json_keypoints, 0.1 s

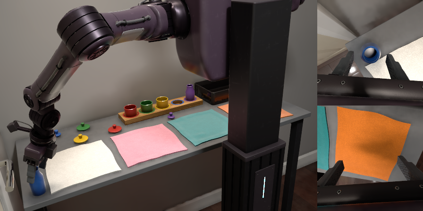R 259 -341 154, 1 5 -100, 22 -97 -5, 110. L 160 629 80, 19 28 -94, 82 -57 -1, 66. Base. Camera -757 625 646, 83 -39 -41, -45 -89 -7
{"right": {"points": [258.9, -346.9, 274.2, 245.1, -277.6, 157.4, 273.8, -404.2, 151.2]}, "left": {"points": [137.2, 595.2, 193.3, 195.2, 604.6, 80.2, 124.8, 653.5, 80.7]}, "base": [0.0, 0.0, 0.000]}

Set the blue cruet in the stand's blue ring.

{"right": {"points": [259.0, -346.9, 274.1, 245.2, -277.6, 157.4, 273.9, -404.2, 151.2]}, "left": {"points": [141.5, 600.2, 173.1, 199.6, 609.8, 60.1, 129.2, 658.6, 60.6]}, "base": [0.1, 0.0, 0.000]}
